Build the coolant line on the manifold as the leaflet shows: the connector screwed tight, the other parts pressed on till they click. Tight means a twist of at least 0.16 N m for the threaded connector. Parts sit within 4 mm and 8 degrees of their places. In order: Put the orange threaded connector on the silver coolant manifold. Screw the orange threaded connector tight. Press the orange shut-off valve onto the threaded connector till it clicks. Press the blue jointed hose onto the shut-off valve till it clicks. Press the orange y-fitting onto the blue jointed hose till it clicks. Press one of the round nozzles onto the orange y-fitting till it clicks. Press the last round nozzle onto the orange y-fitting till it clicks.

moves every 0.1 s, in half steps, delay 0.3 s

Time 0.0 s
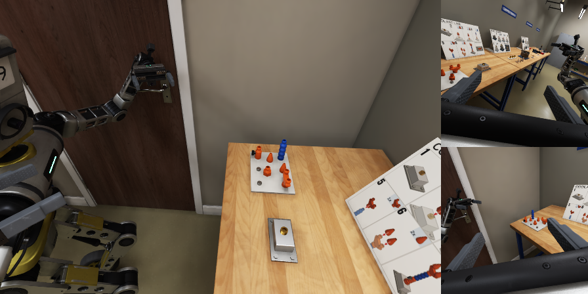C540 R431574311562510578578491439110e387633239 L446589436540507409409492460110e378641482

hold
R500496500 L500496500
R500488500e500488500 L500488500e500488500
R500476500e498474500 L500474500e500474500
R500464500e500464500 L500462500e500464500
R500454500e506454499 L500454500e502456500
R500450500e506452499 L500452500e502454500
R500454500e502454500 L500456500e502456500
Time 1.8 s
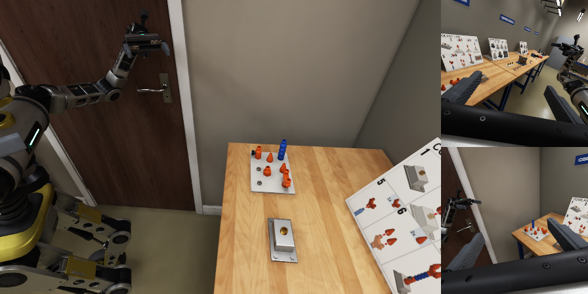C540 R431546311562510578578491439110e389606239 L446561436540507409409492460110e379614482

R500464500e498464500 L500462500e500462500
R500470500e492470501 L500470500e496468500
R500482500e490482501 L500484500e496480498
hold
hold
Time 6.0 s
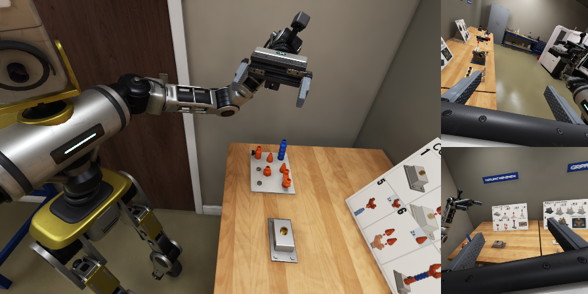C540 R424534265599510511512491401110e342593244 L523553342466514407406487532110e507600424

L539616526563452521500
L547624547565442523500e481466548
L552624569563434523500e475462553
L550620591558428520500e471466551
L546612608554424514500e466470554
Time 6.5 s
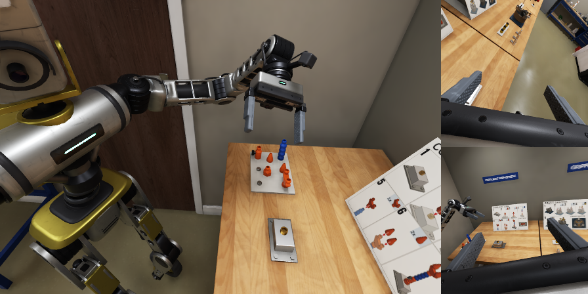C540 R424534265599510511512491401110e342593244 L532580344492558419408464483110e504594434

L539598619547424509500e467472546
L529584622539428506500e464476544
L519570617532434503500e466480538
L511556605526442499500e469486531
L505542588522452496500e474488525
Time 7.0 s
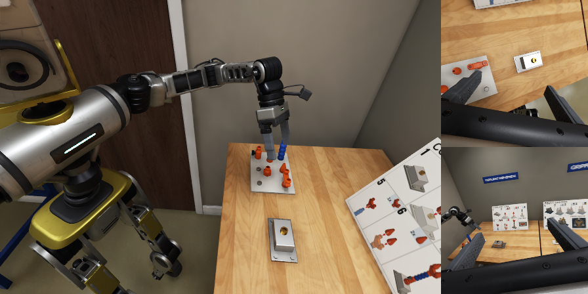C540 R424534265599510511512491401110e342593245 L544611372523591465452479415110e496585448

L501530568516464496500
L499520544510476497500
L498510522504488500500
L499502506
hold
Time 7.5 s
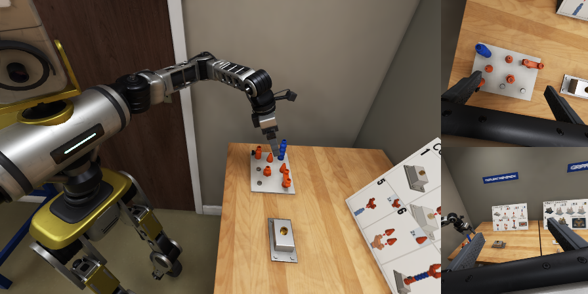C540 R424534265599510511512491401110e342593244 L547623397534594497496499400110e488581457

L500500500
hold
L500504498502504502500
L500514496503512506500
L497526494503518510500
L497532494503524514500
L497536494506528515500
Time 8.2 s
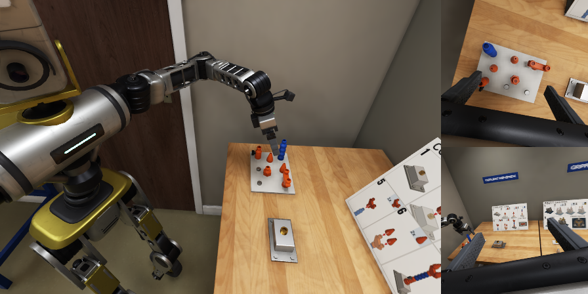C540 R424534265599510511512491401110e342593244 L546624398534594499497500400110e487581457

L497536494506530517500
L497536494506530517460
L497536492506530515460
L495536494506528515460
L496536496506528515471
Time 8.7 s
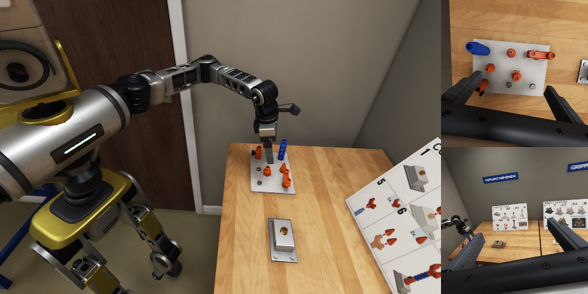C540 R424534265599510511512491401110e342593244 L546633397520598497474503404110e490583455

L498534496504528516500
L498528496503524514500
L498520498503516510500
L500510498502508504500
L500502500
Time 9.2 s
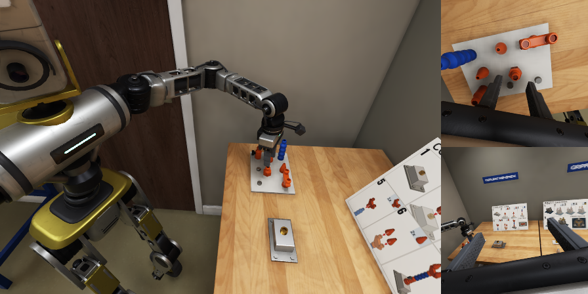C540 R424534265599510511512491401110e342593244 L545643395504600499448501415042e494586450

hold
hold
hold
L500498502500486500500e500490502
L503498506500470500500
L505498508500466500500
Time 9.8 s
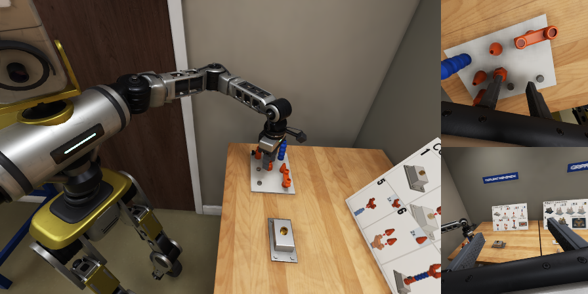C540 R424534265599510511512491401110e342593244 L545646395500600501441500419042e496587448

L503498510500466500500
L503498510500466500500
L503498508500466500500
L503498508500466500500
L503498508500466500500
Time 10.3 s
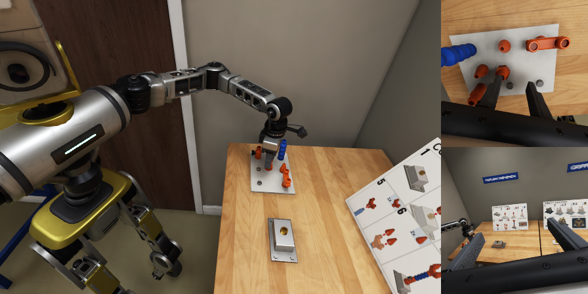C540 R424534265599510511512491401110e342593244 L545645397500600501462500407042e496586448

L503498508500466498500
L503498508500466498500
L503498508500466500500
L503498508500466500500
L503498508500466500500
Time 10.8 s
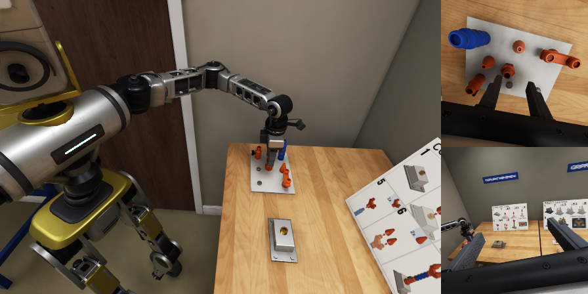C540 R424534265599510511512491401110e342593244 L546645399500600500495500400042e495586449

L503500510500466500500
L503500510500466500500
L503502508500470500500
L500502504500482500500
L500500500
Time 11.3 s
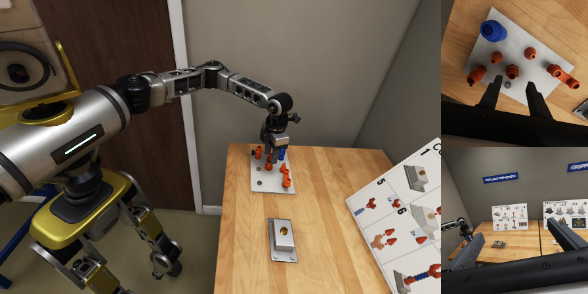C540 R424534265599510511512491401110e342593244 L547644401500600500528500404042e494586450

hold
L500500500500500500500
L500502500
L500514500
L502528500
L500542502
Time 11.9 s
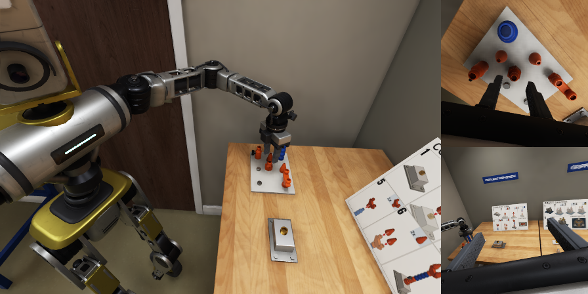C540 R424534265599510511512491401110e342593244 L547644402500600500542500409042e494586450

L500550502
L500542500
L500528500
L500516500
hold
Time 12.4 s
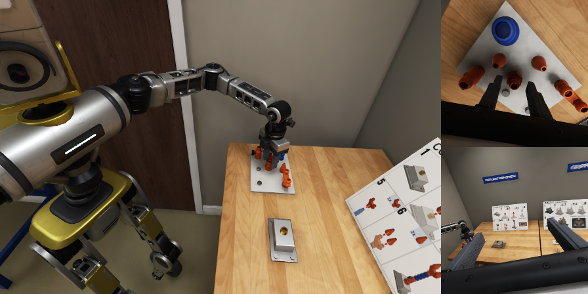C540 R424534265599510511512491401110e342593244 L547653402500600500542500409042e494588450

hold
L500500500500500500460
L500500500500500500460
L500500500500500500473
hold
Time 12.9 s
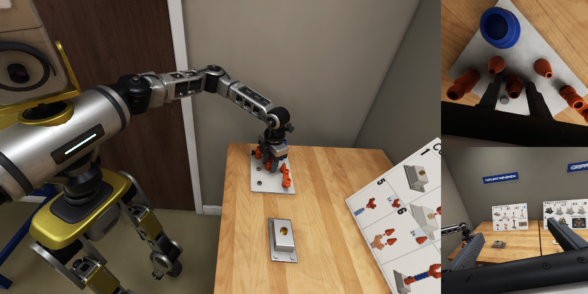C540 R424534265599510511512491401110e342593244 L547657402500600500542500409042e494589449

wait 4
L500488500
L500474496
L500464480500492500500
L500460462500482500500
L498464442500474500500
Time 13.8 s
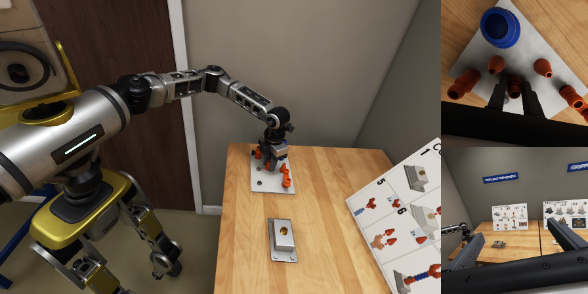C540 R424534265599510511512491401110e342593244 L547657402500600501542500409026e494589449

L498470426500468500500
L497476418500466500500e535500452
L499480418500466500500
L499482418498466500500
L497486418498466500500
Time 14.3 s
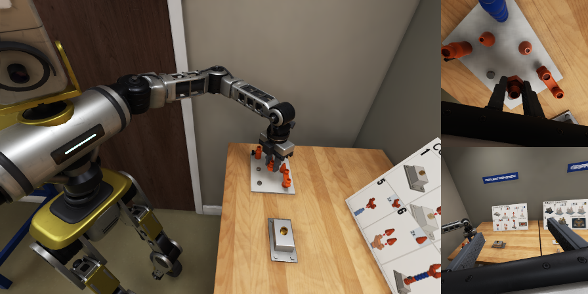C540 R424534265599510511512491401110e342593244 L547647390501600500558500419026e499589444

L499486418500466500500
L499486416500466500500
L499488416500466500500
L497490418500466500500
L497492416500466500500
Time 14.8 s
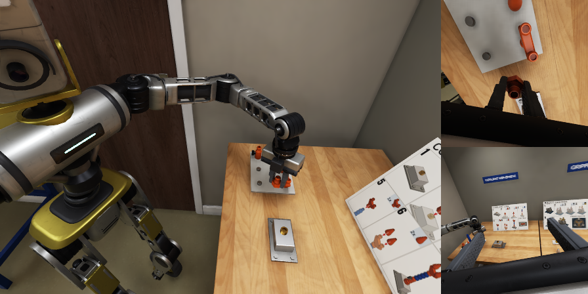C540 R424534265599510511512491401110e342593245 L546642367500600500581500442026e508590428

L499492418500468498500
L498494424498470498500
L499498436498474500500
L499500454500482500500
L499500470500488500500
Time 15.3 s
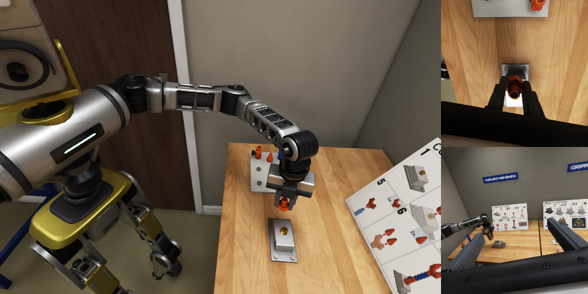C540 R424534265599510511512491401110e342593245 L546639343500600501596500471026e513590407

L500500486
hold
hold
hold
L498512502
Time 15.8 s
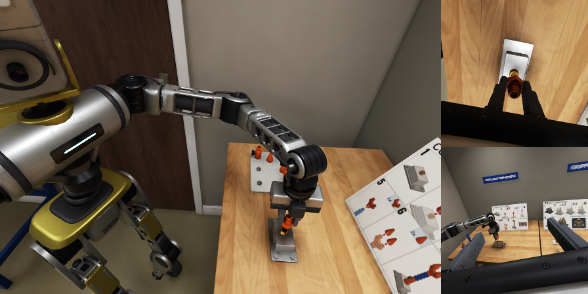C540 R424534265599510511512491401110e342593245 L545639332500600500599500487026e513590396

L498522504
L500528502
L500530500
L500524500
L500514500
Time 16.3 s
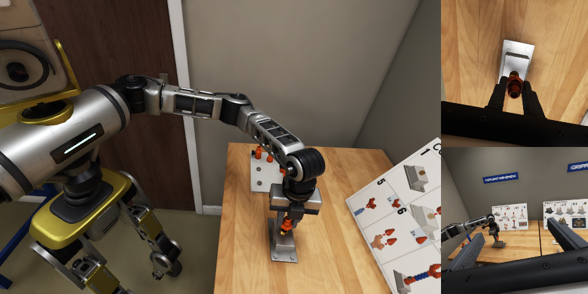C540 R424534265599510511512491401110e342593245 L545641332500600500599500486026e513591397

L500510500
L500508500
L500508500
L500508500
hold
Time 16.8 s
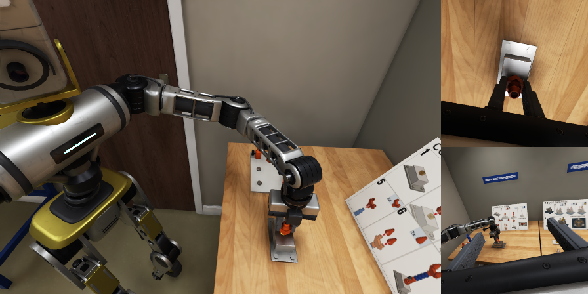C540 R424534265599510511512491401110e342593245 L545647332500600500599500486026e513594397

hold
L502504500500544498500
L502504500500590498500
L500504500500606498500
L500504500500608500500
L500504500500608500500
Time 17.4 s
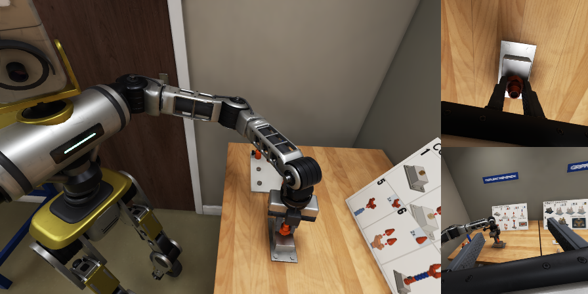C540 R424534265599510511512491401110e342593245 L545648332500600500596500473026e513594397

L500504500500608500500
L498504500500608500500
L498504500500608500500
L498504500500608500500
L498504502500608500500
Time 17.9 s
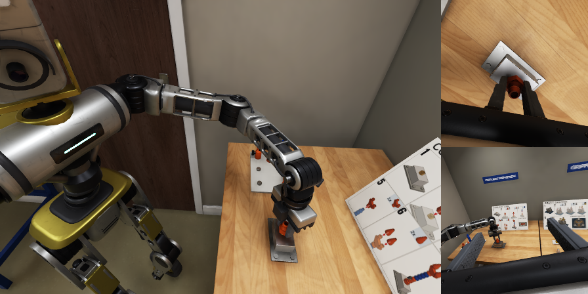C540 R424534265599510511512491401110e342593245 L545648332500600500528500404026e513592396

L498504502500608500500
L498504502500608500500
L498504502500608500500
L498504502500606500500
L498504504500606500500
